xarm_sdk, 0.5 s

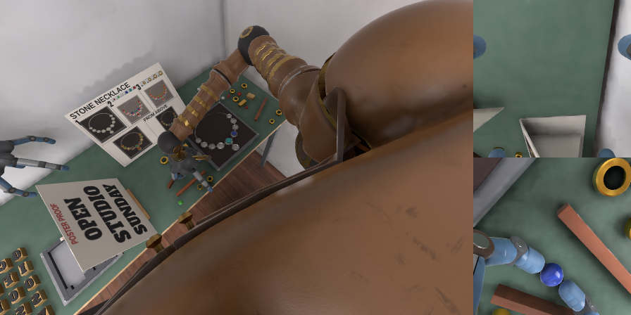R 445 -33 0, 0 0 -100, -15 99 0, 30, tips 0 -25 162, 145 0 158, 0 25 162, -146 0 157. L 737 418 167, 2 -20 -98, 68 72 -13, 190, tips 0 105 179, 105 0 179, 0 -105 179, -105 0 179. Base. Camera 84 -34 812, 31 -25 -92, -61 -79 0
right.set_servo_cartesian([444.6, -33.2, -0.3, -179.8, -0.3, -171.3])
right.set_gripper_position(131)
right.move_thumb(0.0, -24.9, 162.3)
right.move_index(145.4, 0.0, 158.2)
right.move_middle(-0.2, 24.8, 162.1)
right.move_ring(-146.4, 0.2, 157.2)
left.set_servo_cartesian([737.0, 418.4, 167.4, -172.2, 8.9, 137.7])
left.set_gripper_position(828)
left.move_thumb(0.0, 105.0, 179.0)
left.move_index(104.9, 0.0, 178.8)
left.move_middle(0.0, -104.9, 178.8)
left.move_ring(-104.9, 0.0, 178.8)
base.move(0.0, 0.0, 0.0)

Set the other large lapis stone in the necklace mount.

right.set_servo_cartesian([444.8, -33.3, -2.1, -179.8, -0.3, -171.3])
right.set_gripper_position(65)
right.move_thumb(0.0, -16.6, 162.9)
right.move_index(146.9, 0.0, 157.3)
right.move_middle(-0.2, 17.1, 162.8)
right.move_ring(-146.7, 0.2, 157.4)
left.set_servo_cartesian([737.3, 418.3, 167.2, -172.2, 8.9, 137.7])
left.set_gripper_position(827)
left.move_thumb(0.0, 105.1, 179.0)
left.move_index(104.8, 0.0, 179.3)
left.move_middle(0.0, -104.8, 179.3)
left.move_ring(-104.8, 0.0, 179.3)
base.move(0.0, 0.2, 0.0)
